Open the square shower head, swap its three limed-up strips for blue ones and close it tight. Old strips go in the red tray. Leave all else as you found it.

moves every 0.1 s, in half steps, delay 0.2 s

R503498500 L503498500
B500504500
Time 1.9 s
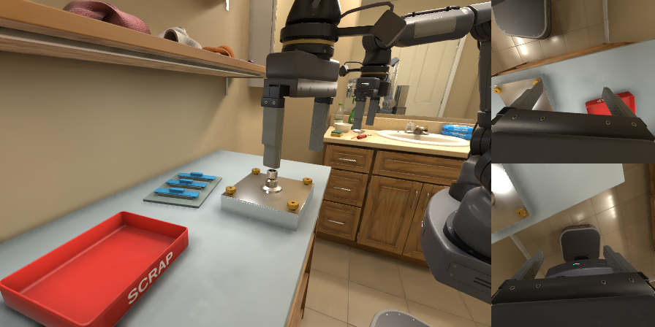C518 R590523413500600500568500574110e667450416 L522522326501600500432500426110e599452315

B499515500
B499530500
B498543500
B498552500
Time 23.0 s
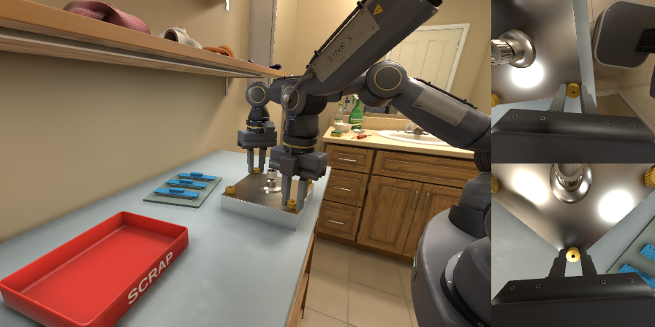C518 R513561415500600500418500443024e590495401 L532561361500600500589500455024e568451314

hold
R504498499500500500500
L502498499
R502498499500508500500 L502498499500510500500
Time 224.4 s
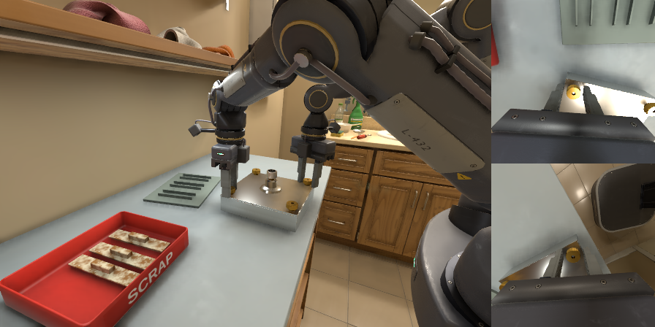C518 R550562397500600500563500422036e613461377 L495562379500600500530500595036e524482308

R535414514501500502540 L550438463498500501540
R549402519500500500540 L576436444500500500540
R558396525500500500540 L589438432500500500540
R554408523500500500540 L593442427500500500540
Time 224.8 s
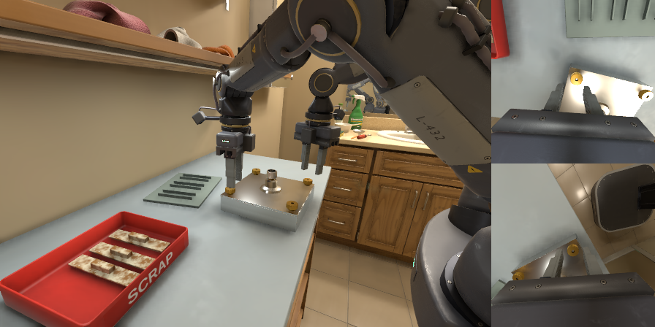C518 R554548399499600500563501422039e625454378 L502551373500600500530500595036e532472300

R544430520499500498540 L594442426500500500540
R527458513499500498535 L591444428499500498540
R514480505 L591446431499500498535
L580452439
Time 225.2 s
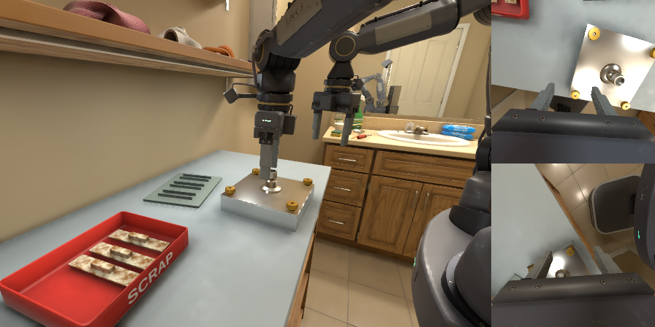C518 R564530403500600500563500422090e637450380 L522539358499600501530500595082e551458285

L563462451
L540476470
L521488487
hold
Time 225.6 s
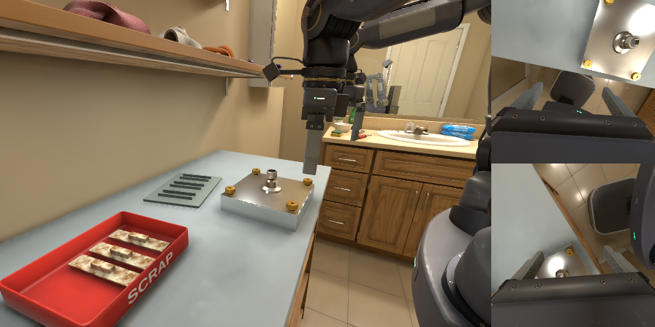C518 R565529403500600500563500422110e637450380 L537530346499600501530500595110e571452277

hold
hold
hold
hold
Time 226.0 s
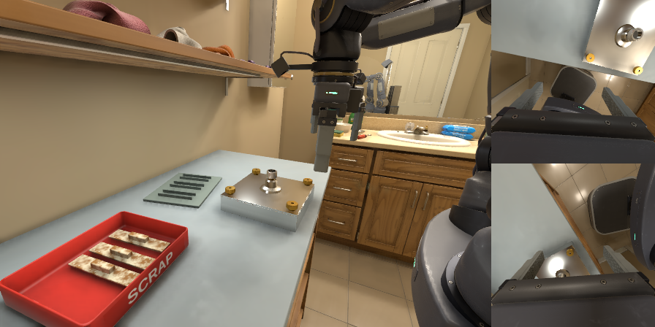C518 R565529404500600500563500422110e637450380 L538529345500600500530500595110e571452277

hold
hold
hold
hold
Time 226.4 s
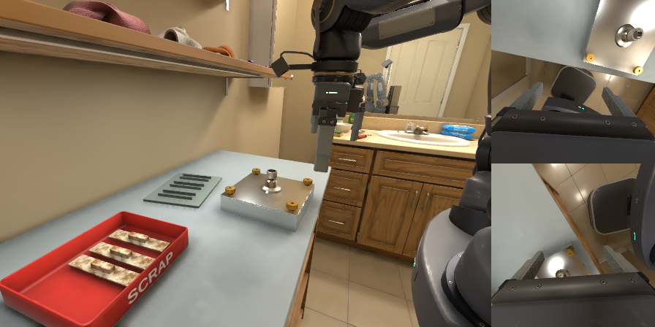C518 R565529403500600500563500422110e637450380 L538529345500600500530500595110e571452277

L502500499
hold
hold
hold
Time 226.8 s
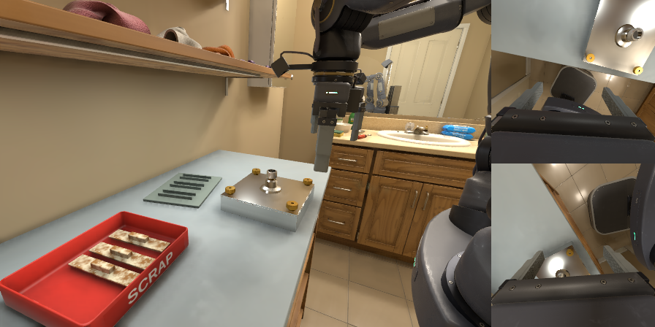C518 R565529403500600500563500422110e637450380 L538529345500600500530500595110e571452277

done
